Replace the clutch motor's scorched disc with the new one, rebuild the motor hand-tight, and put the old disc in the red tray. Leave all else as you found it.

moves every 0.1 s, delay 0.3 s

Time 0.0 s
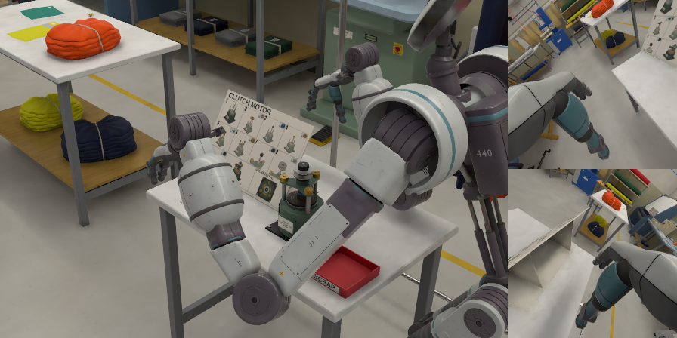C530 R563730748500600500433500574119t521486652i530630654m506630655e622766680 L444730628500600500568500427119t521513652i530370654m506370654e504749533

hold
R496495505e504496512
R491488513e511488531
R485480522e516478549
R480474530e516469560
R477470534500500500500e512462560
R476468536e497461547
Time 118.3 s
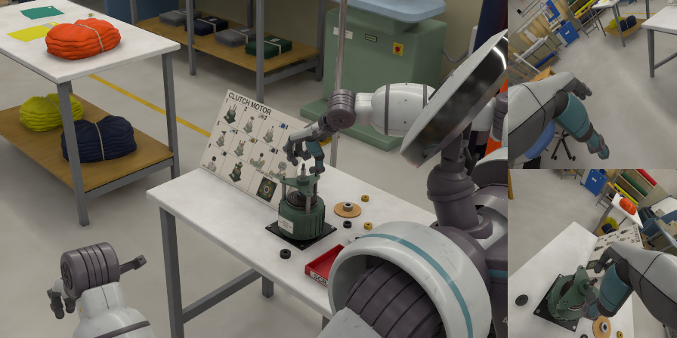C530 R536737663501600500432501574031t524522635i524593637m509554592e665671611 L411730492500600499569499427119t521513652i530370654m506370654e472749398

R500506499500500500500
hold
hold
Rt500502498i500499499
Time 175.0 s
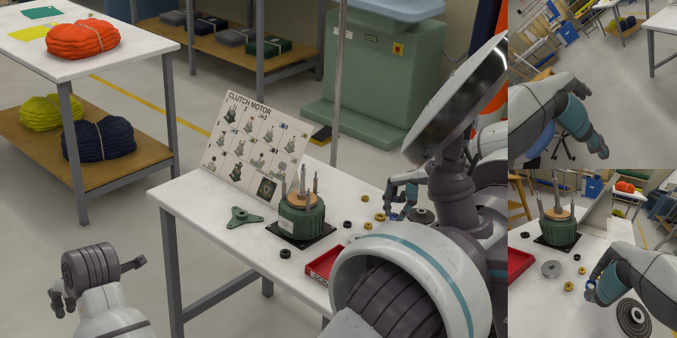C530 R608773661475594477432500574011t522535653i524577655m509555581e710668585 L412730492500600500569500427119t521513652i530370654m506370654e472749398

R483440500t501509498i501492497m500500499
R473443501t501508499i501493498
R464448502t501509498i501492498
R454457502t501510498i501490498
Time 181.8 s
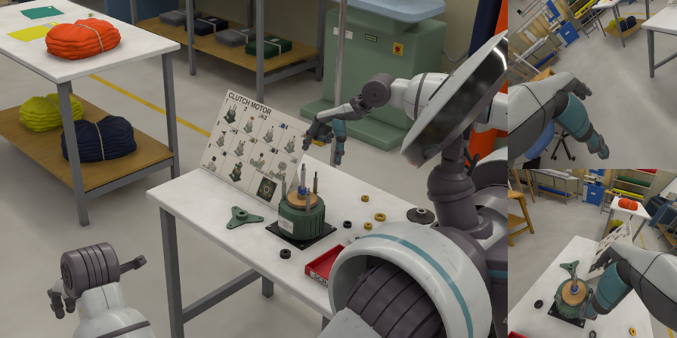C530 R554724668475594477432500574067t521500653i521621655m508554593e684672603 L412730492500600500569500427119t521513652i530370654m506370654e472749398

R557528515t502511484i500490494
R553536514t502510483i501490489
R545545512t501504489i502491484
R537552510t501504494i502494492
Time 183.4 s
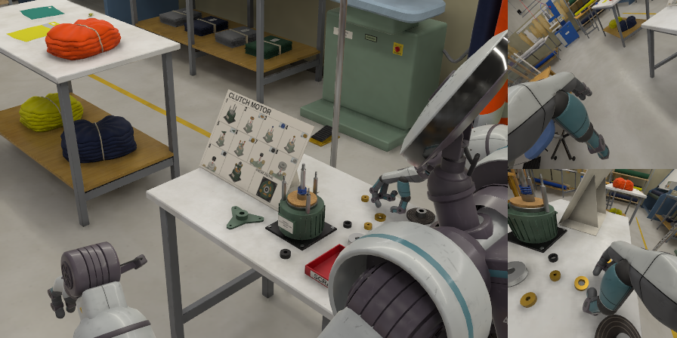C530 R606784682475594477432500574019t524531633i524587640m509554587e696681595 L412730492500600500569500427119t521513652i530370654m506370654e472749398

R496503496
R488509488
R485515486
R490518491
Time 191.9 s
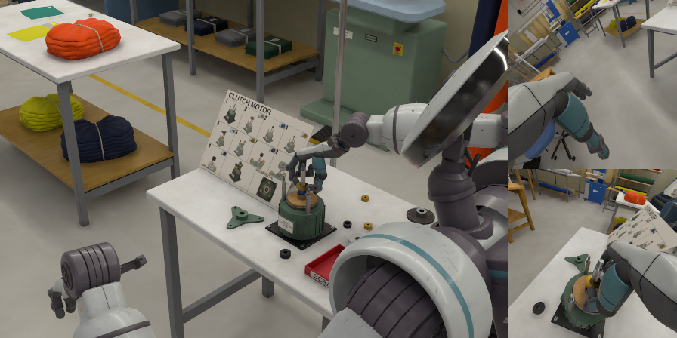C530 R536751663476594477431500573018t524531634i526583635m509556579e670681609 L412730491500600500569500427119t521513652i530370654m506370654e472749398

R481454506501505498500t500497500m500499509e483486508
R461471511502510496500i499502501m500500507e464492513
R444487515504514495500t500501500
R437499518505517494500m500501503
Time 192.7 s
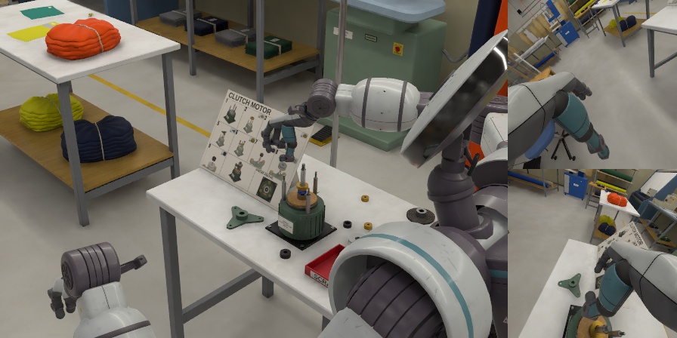C530 R512729670478597486449501586031t524523635i524594636m509554592e651675615 L411730492500600499569499427119t521513652i530370654m506370654e472749398

R474562506505523491500e439523492
R484566503504521492500e447526489
R493568501503519492500e453528487
R497565500502517493500e456528485
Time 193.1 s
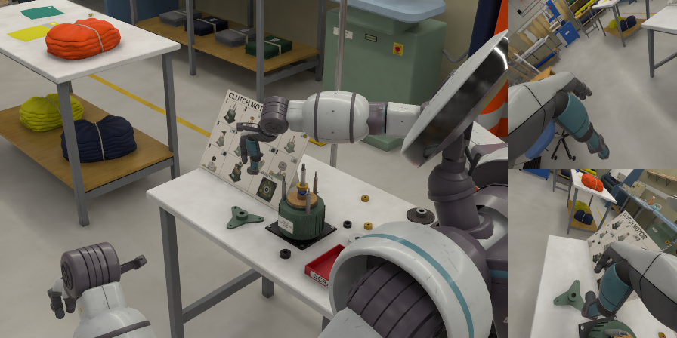C530 R494745675487599495479502598031t524523635i524594637m509554593e620679616 L412730491500600499569499427119t521513652i530370654m506370654e472749398

R499557499501514494500e463526484
R499543500501511495500e470520485
R500525500501506497500
hold
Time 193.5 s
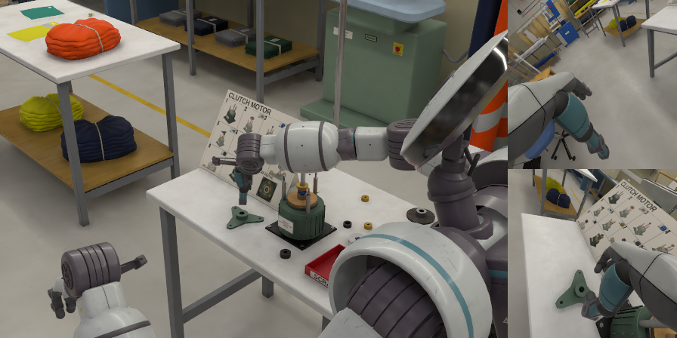C530 R491772676497600499506501600031t524523635i524594637m509554593e600690611 L412730492500600499569499427119t521513652i530370654m506370654e472749398

hold
hold
R500510501500501500500
R499518502
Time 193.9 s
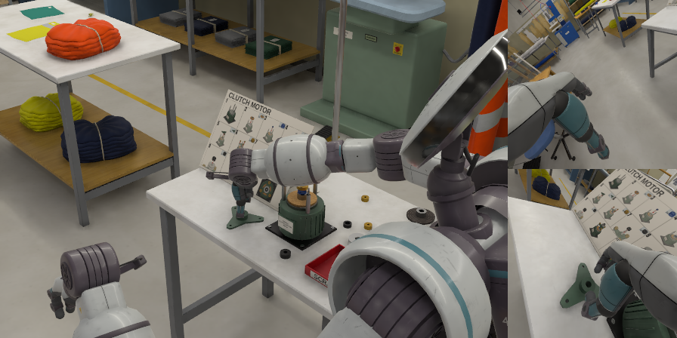C530 R491780676500600500513500599031t524523635i524594637m509554593e592696607 L411730492500600500569500427119t521513652i530370654m506370654e472749398

R499522501
R499518500
R500511499
R501504500
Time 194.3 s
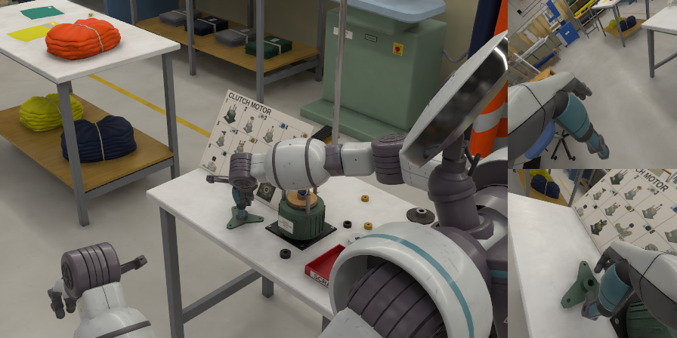C530 R491785677500600499514501599031t524523635i524594637m509554593e590698606 L412730491500600500569499427119t521513652i530370654m506370654e472749398

hold
hold
Rt500502498i500498498
Rt500505498i501495498
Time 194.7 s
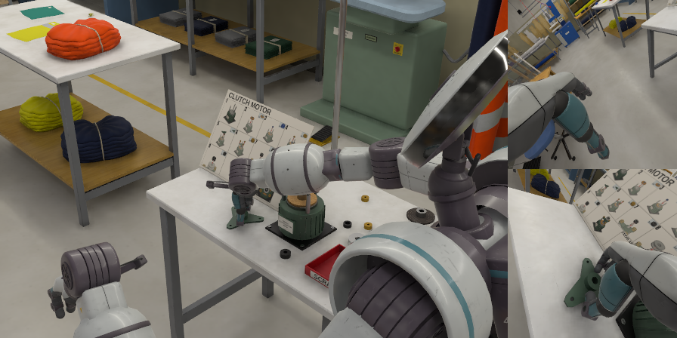C530 R491788676500600500514500599030t524523635i524594637m509554593e589700605 L412730491500600500569500427119t521513652i530370654m506370654e472749398

Ri501495499
Ri500495501
Rt500503500i500496500
Rt500503500i500495500
Rt500503500i500499500
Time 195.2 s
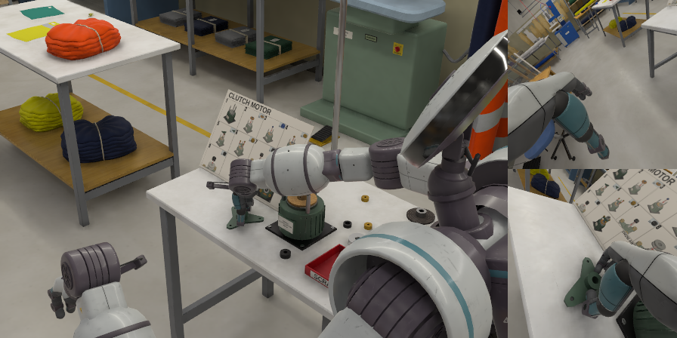C530 R491789677500600500514500599025t524527633i525589635m509554593e589700605 L412730492500600500569500427119t521513652i530370654m506370654e472749398

Rt500501499i500498499
Rt501506498i501493497m500500497
Rt501511496i502487495m500499496
R500499500t501512496i502487495
R500494500t501513497i502486496m500500496
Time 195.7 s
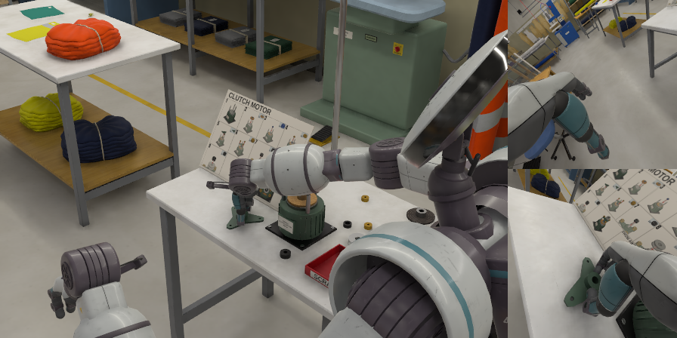C530 R491789676500600500514500599021t524529633i525586635m509554593e589700605 L412730492500600500569500427119t521513652i530370654m506370654e472749398

R500487500t501509498i502490497m500500496
R500478500t501505499i501494499m500500496e504487506
R500473500m500500496e505484507
R500480500t501507498i501492497m500500496
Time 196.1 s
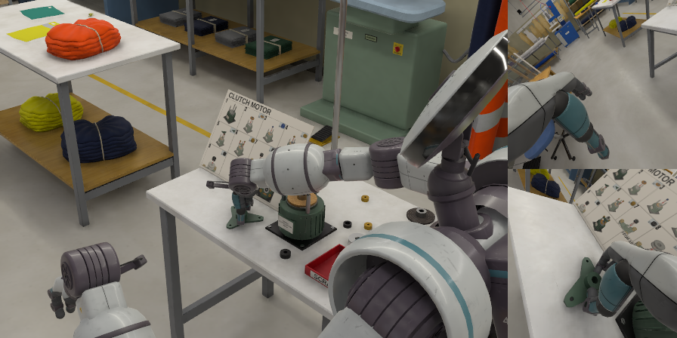C530 R491788676500600500514500599018t524530633i525584635m509554588e589700605 L412730492500600500569499427119t521513652i530370654m506370654e472749398

Rt500508497i501491496m500500496
R500500500t500510497i501489496m500500497
Rt500511496i502488495m500501497
Rt501512496i502487495
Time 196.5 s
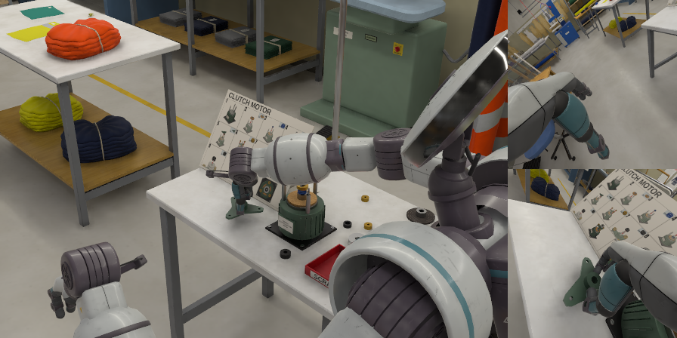C530 R491779676500600500514500599018t525530633i525585636m509554582e591695607 L412730491500600500569500427119t521513652i530370654m506370654e472749398

Rt501513495i502486494m500502499
R500493500
R500483500500499500500
R500469500500496500500
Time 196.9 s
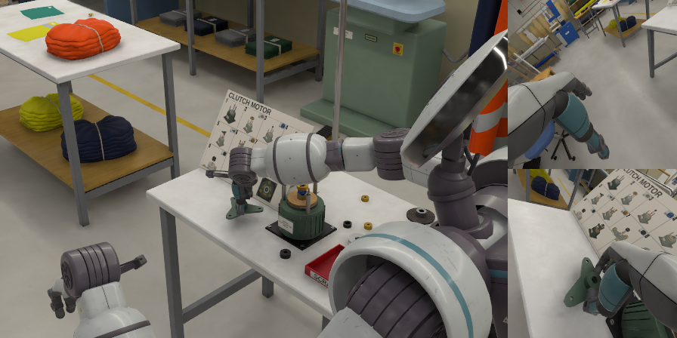C530 R491779677500600500514500599018t524531633i525584635m509555579e591695607 L412730492500600500569500427119t521513652i530370654m506370654e472749398

R501457500500491500500
R502447500500487500500e523473513
R504442499499484500500e526469514
R508441497499482500500e533470513
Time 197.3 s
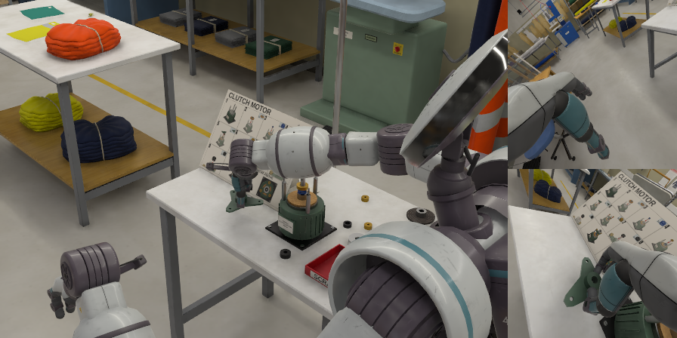C530 R491770677500600500510500600019t524531633i525584635m509556579e594692609 L411730492500600500569499427119t521513652i530370654m506370654e472749398

R516443495499481500500e541473512
R526447493499479500500e552476510
R538455490499478500500e561480508
R547466487499478500500e568485504
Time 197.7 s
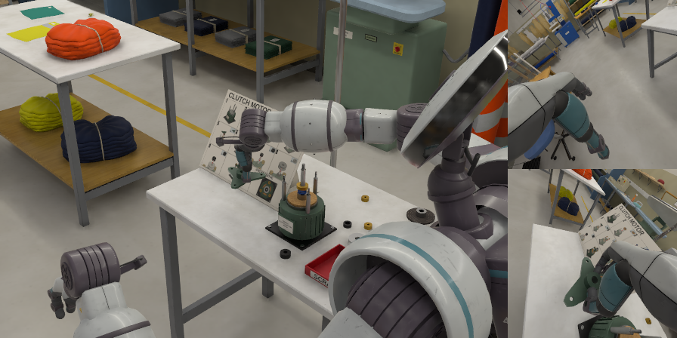C530 R493747676500600500486500599019t524531633i525584635m509556579e605681614 L412730492500600500569500427119t521513652i530370654m506370654e472749398

R554478484498479500500e572490499
R557487483498481500500e572493494
R558496483498483500500e570496490
R552500485498485500500e560497488
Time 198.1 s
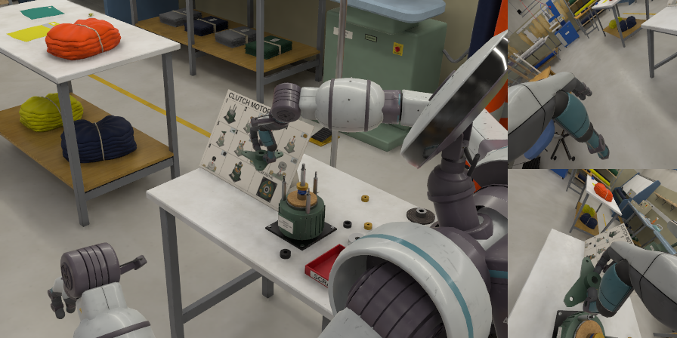C530 R509729671501600501457499590019t524531633i525584635m509556579e629672617 L412730492500600500569500427119t521513652i530370654m506370654e472749398

R542502488498488500500e548497488
R527500492498493500500
R512502496498497500500
R502501499499499500500
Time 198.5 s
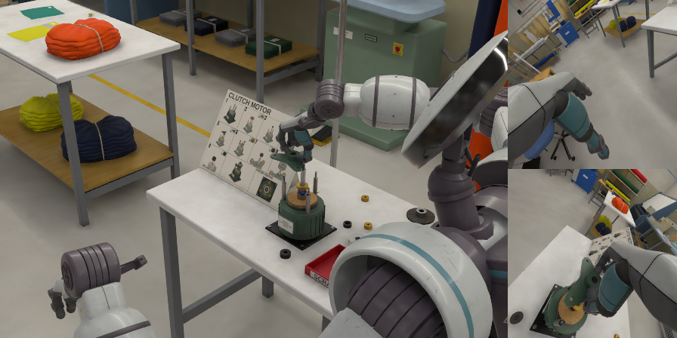C530 R532727665500600501437499577019t524531633i525584635m509556579e657670614 L412730492500600500569500427119t521513652i530370654m506370654e472749398

hold
hold
R500505500500501500500
R500512500500502500500
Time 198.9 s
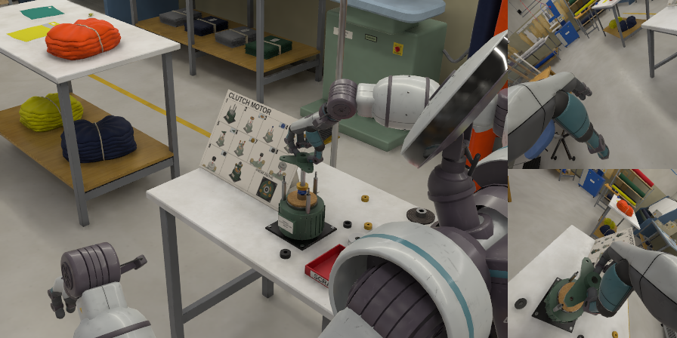C530 R537728663500600500433500574019t524531633i525584635m509556579e665669612 L412730492500600500569500427119t521513652i530370654m506370654e472749398

R500517500
R500518500
R500520499
R500523499
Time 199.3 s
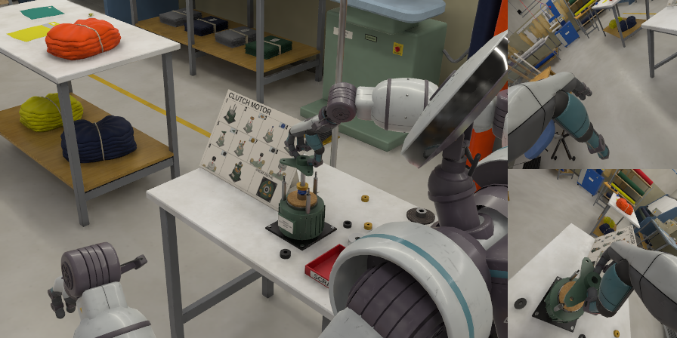C530 R537731663500600500435500576019t524531633i525584635m509556579e665670612 L412730491500600500569500427119t521513652i530370654m506370654e472749398

R500528501
R498519502
R499512500
R499510500
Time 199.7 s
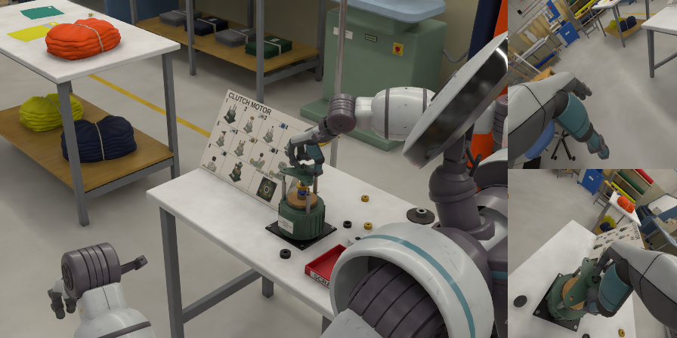C530 R537740663501600500435500576019t524531633i525584635m509556579e665673612 L412730491500600500569500427119t521513652i530370654m506370654e472749398

R499511501
R499511501
R499508501e500499500
hold
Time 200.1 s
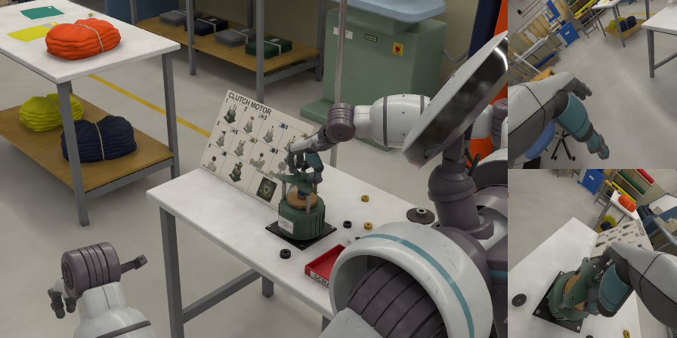C530 R537745663500600500434500575019t523531633i526584634m509556579e664676611 L412730491500600500569500427119t521513652i530370654m506370654e472749398

hold
hold
R499501501t502510497i502490497
R499500501500499500500t501503499i501497499
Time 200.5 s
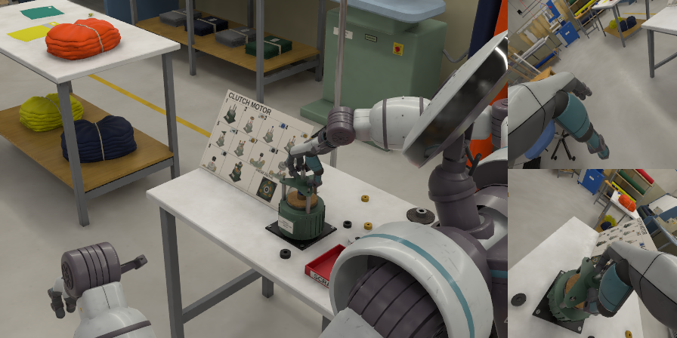C530 R537747663500600500434500575019t523531633i526584634m509556579e664676611 L412730491500600500569500427119t521513652i530370654m506370654e472749398

Rt500499500i500500501
R499500500500501500500i500501500
R499500500500501499500t500499499
R500499500t500499499i500501499
R500489501500499500500t500497500i499503500
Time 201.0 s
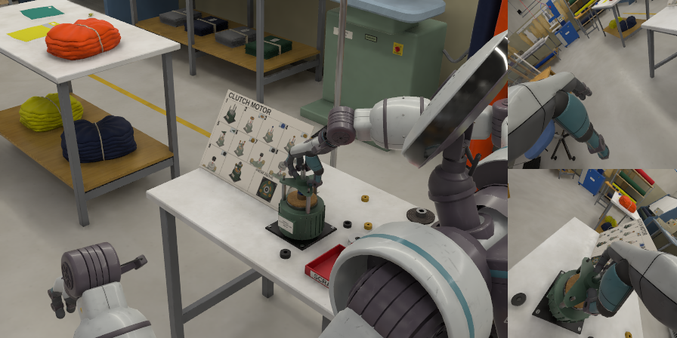C530 R537747663500600500434500575021t524529634i526585635m509556579e664676611 L412730491500600500569500427119t521513652i530370654m506370654e472749398

R500476501t501495500i499506500m500499504
R500461500t501495500m500498508
R504455498500501499500t501498500m500498509
R522464494499506500500m500499508e520485494
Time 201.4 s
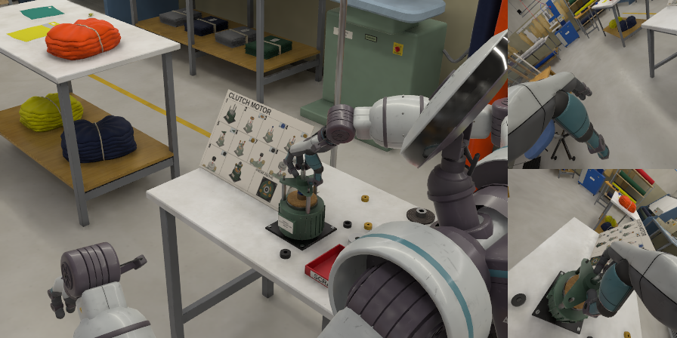C530 R537744663500600500434500575024t523527633i525587635m509556579e664675611 L412730492500600500569499427119t521513652i530370654m506370654e472749398

R543481490499511500500t500501500m500500506e537487487
R557493487500513500500t500501500
R560498486500514500500
R560500486500515499500
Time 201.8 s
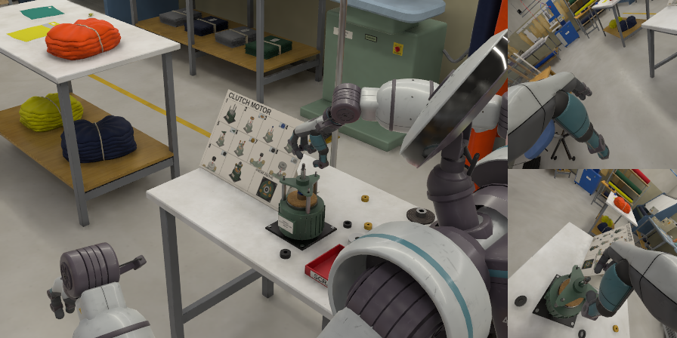C530 R542729661500600500438500578028t524524633i525592635m509554590e668670610 L411730491500600500569499427119t521513652i530370654m506370654e472749398

R559502486499515499500m500500501
R558507486499516499500
R558514486499518499500
R554526487500519499500
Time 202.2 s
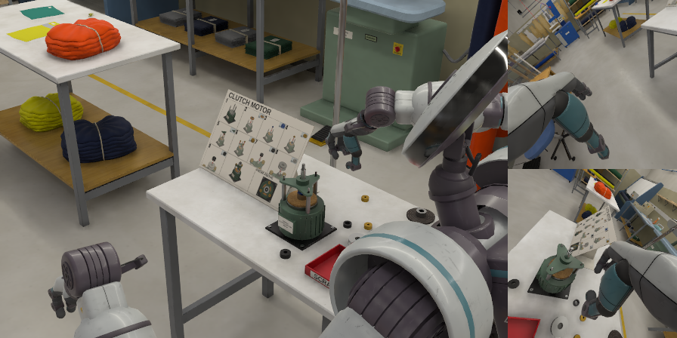C530 R567728656500600501455499589028t524525633i525592635m509554592e689668601 L412730492500600500569500427119t521513652i530370654m506370654e472749398

R547536489500520499500
R537546491500520499500
R529552493500519499500
R520557495500518500500
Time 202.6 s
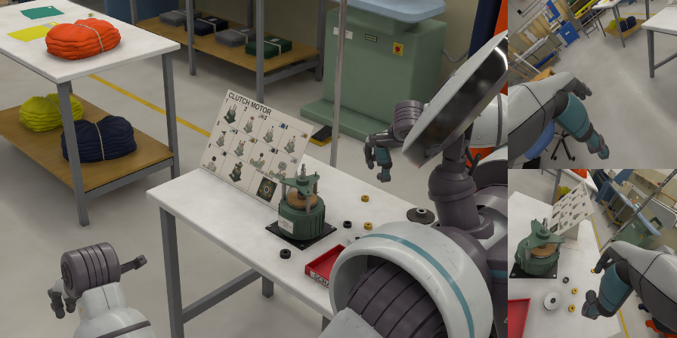C530 R591736650500600500480499598028t524525633i525592635m509554593e705665590 L412730491500600500569500427119t521513652i530370654m506370654e472749398

R514560497500518500500
R508560498500517499500e479516517
R504558499500515499500e474517519
R501547501500512499500
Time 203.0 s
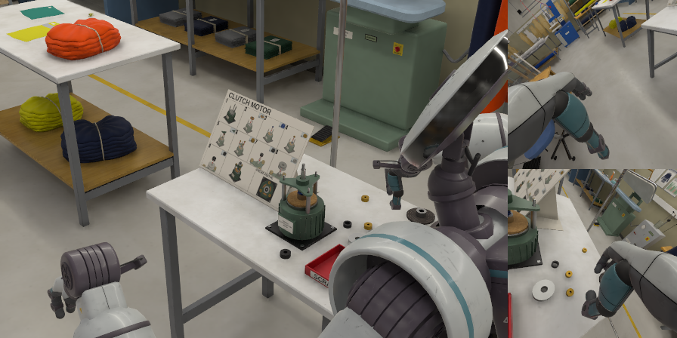C530 R602758647499600500508500600028t524525633i525592635m509554593e707667588 L412730491500600500569500427119t521513652i530370654m506370654e472749398

R500536500500508499500
R500519499501504500500
R500506499
R500500499500500500500
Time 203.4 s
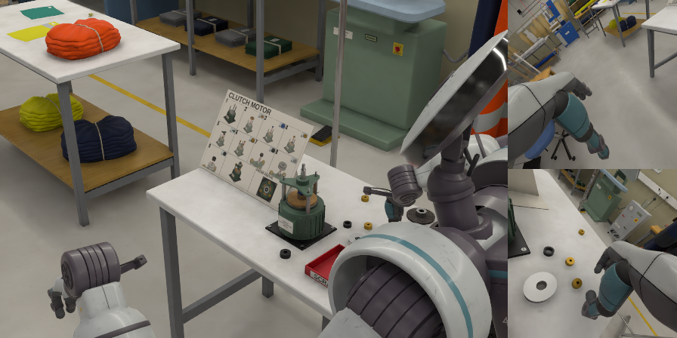C530 R603780647500600499528501596028t524525633i525592635m509554593e698674595 L412730492500600500569499427119t521513652i530370654m506370654e472749398

hold
hold
R490507504t500502500i500499500
R482515506t500505500i500495500
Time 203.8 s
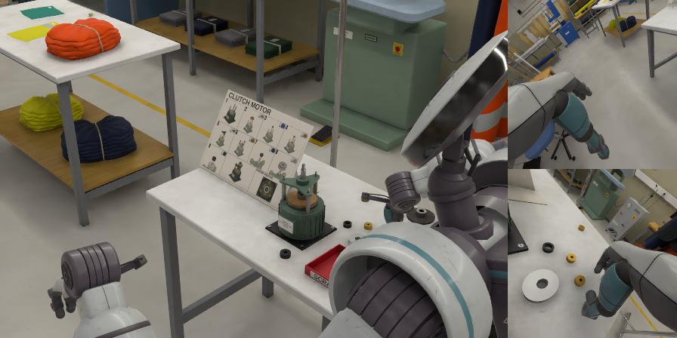C530 R603783647500600500530500595028t524525633i525592635m509554593e695676596 L412730491500600500569500427119t521513652i530370654m506370654e472749398

R483520505t500503499i500497499m500500499
R491518503t500501500i500500501m500501500
R497510501i500500501
Rt500504499i501495499m500500498
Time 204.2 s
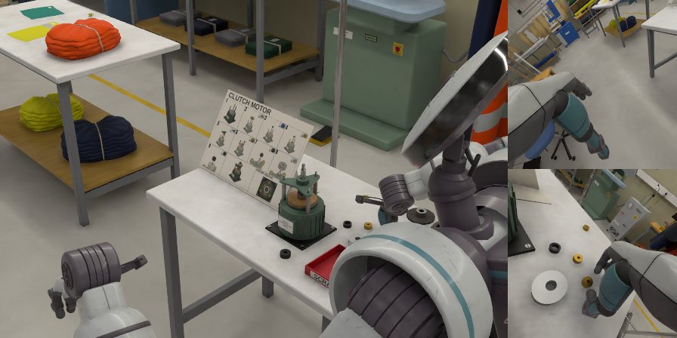C530 R599787648500600499530501595023t524527633i525589635m509554593e691678598 L412730491500600500569500427119t521513652i530370654m506370654e472749398

R501503499500500500500t501510497i502490497m500499496
Rt501513496i502487496
Rt499498501i499502502m500500502
Rt499495503i499503504
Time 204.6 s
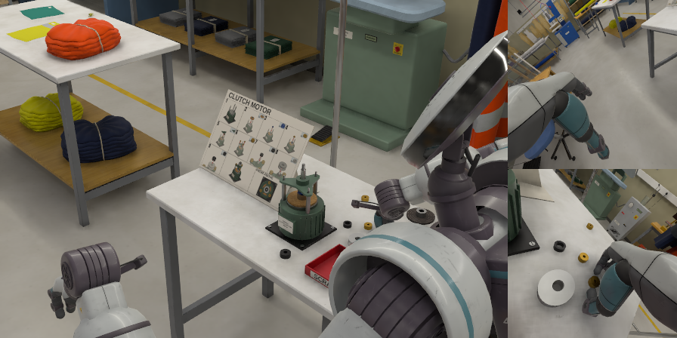C530 R597791649500600500530500595020t524530633i526586634m509555592e688681600 L412730491500600500569500427119t521513652i530370654m506370654e472749398

Rt500496502i500501503m500501502
R500501500t501504499i501495499m500500497
R500501500t501509497i501491497
R500496500t500509497i501491497m500500496
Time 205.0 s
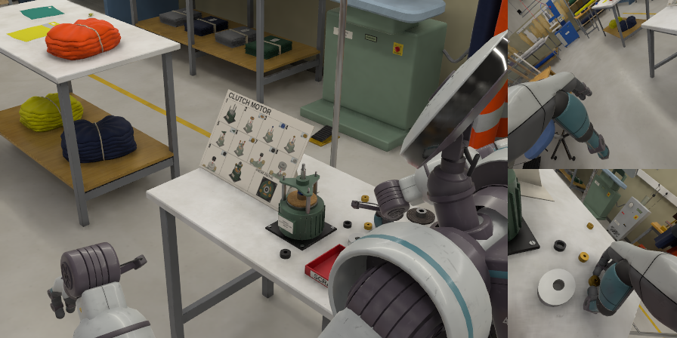C530 R597791649500600500530500595014t524533633i526581634m509554592e688681600 L412730491500600500569500427119t521513652i530370654m506370654e472749398

R500488500t500507498i501493498m500500496
R500478500t500507498i501492498m500500496
R500474500t500507498i501491497m500500496
R500481500t501508498i502490497m500500496
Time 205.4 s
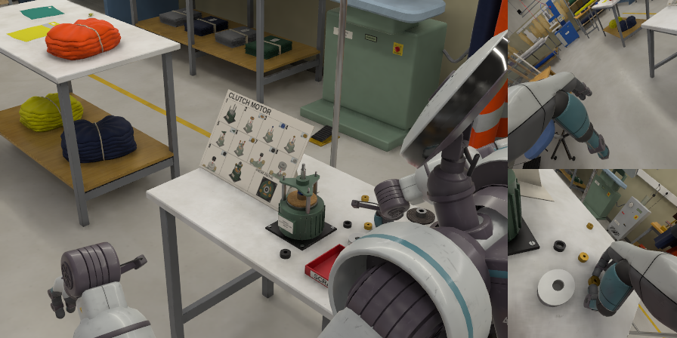C530 R597790649500600500530500595008t525537631i527576633m509554588e688681600 L412730492500600500569499427119t521513652i530370654m506370654e472749398

R500493500t501509497i502490496m500500496
Ri502490496m500500496
hold
R500498500m500501498
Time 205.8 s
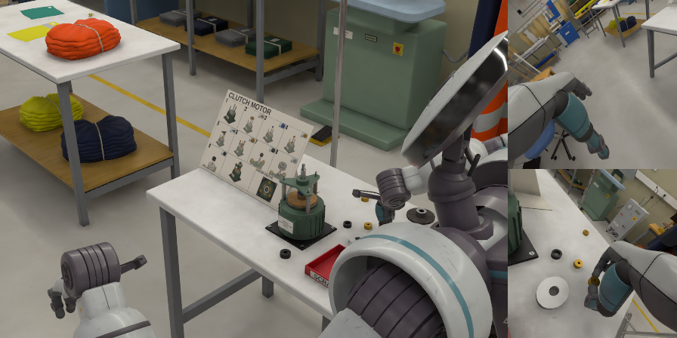C530 R597781648500600500530500595007t524537632i527576635m509554583e691678599 L412730491500600500569500427119t521513652i530370654m506370654e472749398

R500488500
R500476500500499500500
R499462500500498500500e510485495
R497452500500496500500
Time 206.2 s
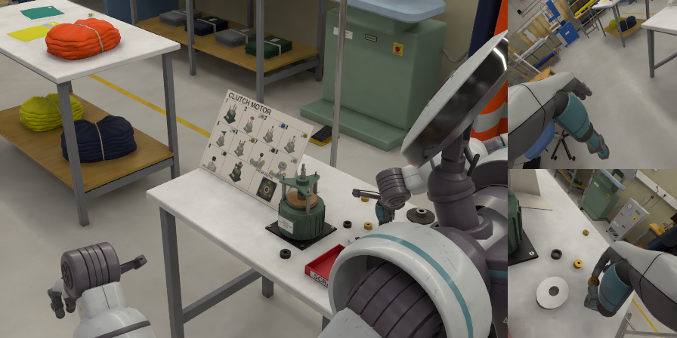C530 R597781649500600500530500595007t525537632i527576635m509555579e691678599 L412730492500600500569500427119t521513652i530370654m506370654e472749398

R493444502500495500500
R489443502499494500500
R482442505499493500500
R475446507499493499500
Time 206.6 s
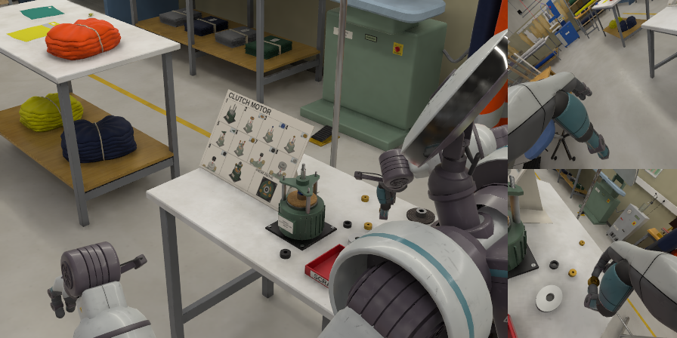C530 R597764649500600500526500597008t525537632i527575635m509555579e695673596 L412730492500600500569500427119t521513652i530370654m506370654e472749398

R465452509500493499500
R456459511500492500500e470497519
R449470513500492500500e461497523
R445479514500493500500e456499524
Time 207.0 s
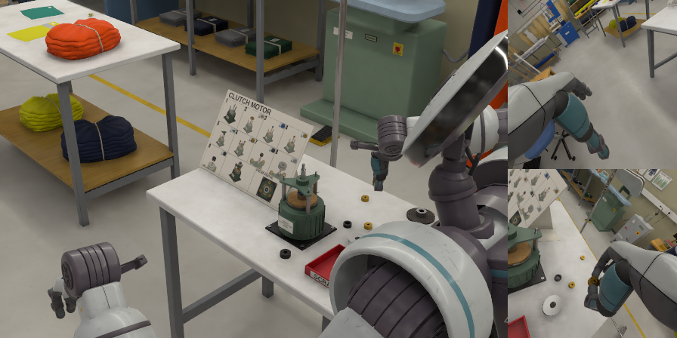C530 R588740651500600500517500599008t525537632i527575635m509555579e696669596 L412730491500600500569500427119t521513652i530370654m506370654e472749398

R442489514500494500500e450501524
R441495515500495500500
R440499514501495500500
R440499514501494501500t501509497i502489494
